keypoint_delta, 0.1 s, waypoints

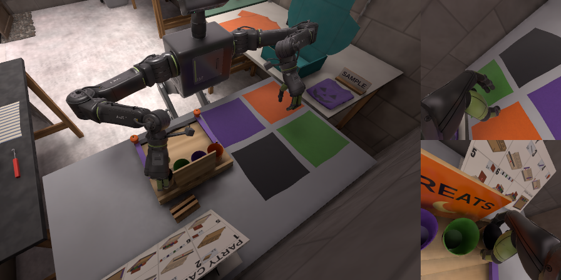R -157 648 272, -11 99 3, 7 4 -100, 54, tips 15 12 124, 23 81 125, 6 81 125, -10 43 56, -22 42 51. L 339 595 598, 0 100 0, -54 0 84, 40, tips 15 -19 125, 24 -74 125, 6 -75 125, -10 -41 66, -22 -39 60. Base. Camera 725, 1 83 56, 100 -1 0

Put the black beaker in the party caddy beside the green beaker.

R500499499500500504501500495t500497500i500503500m500503500r500500501l500500500 L501500500497500504501500496t500500500i500500500m500500500r500500500l500500500 B500499500
